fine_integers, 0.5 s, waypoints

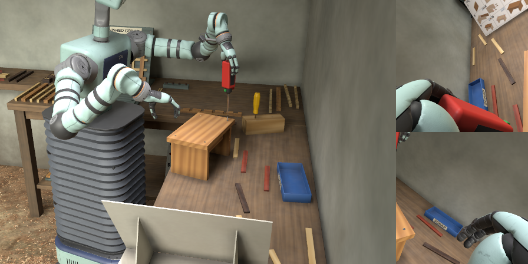R 515 -352 332, 1 37 -93, 91 39 16, 53, tips 13 7 105, 18 72 106, 4 72 105. L 585 81 372, 7 8 -99, -77 64 0, 36, tips 21 -14 105, 15 -64 105, 3 -61 105. Base. Camera 1138 -1584 893, -35 84 -41, 92 39 2
51511,-35170,33223,-15700,-24462,-4724,5271,1269,677,10475,1777,7207,10584,357,7210,10524,58477,8146,37230,-12925,27599,662,3588,2118,-1411,10460,1542,-6391,10525,256,-6128,10493,0,0,0

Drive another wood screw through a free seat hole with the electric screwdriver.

51461,-35178,33254,-15702,-24473,-4710,5300,1243,646,10455,1773,7211,10582,386,7276,10541,58403,8248,36377,-12921,27596,667,2059,2006,-2766,10242,1615,-5451,10414,286,-5704,10395,3,3,-2
